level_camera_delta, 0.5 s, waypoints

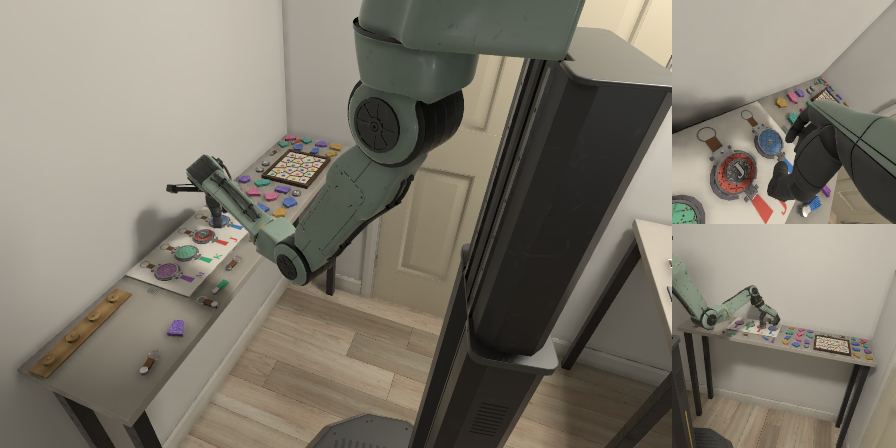R -310 745 997, 0 100 1, 3 -1 100, 22, tips 22 27 128, 22 85 131, 8 52 89, -13 49 79. Base. Camera 787, 2 60 80, 100 -3 0

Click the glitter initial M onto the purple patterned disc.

R644508633505469501501t500499500i500500500m500500500r500500500 B500500500
